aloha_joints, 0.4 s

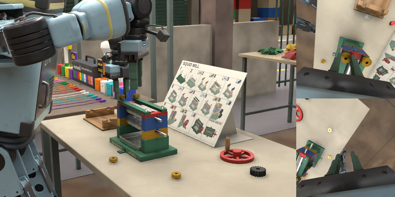R joints 103 68 -78 113 -84 103 61, 397 -357 315, -1 0 -100, -26 -97 0, 30. L joints 101 26 -99 121 85 -82 36, 332 67 186, 0 0 -100, 86 52 0, 27. Torso joints 502. Base. Camera 421 -1522 544, 1 97 -23, 100 -1 -2
[1.761, 0.458, -1.728, 2.107, 1.487, -1.437, 0.626, 0.24, 1.793, 1.191, -1.355, 1.979, -1.464, 1.792, 1.064, 0.28, 0.502, 0.000, 0.000, 0.000]

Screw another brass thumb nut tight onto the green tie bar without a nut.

[1.788, 0.449, -1.762, 2.107, 1.496, -1.409, -0.212, 0.00, 1.791, 1.190, -1.356, 1.977, -1.465, 1.791, 1.063, 0.28, 0.502, 0.000, 0.000, 0.000]
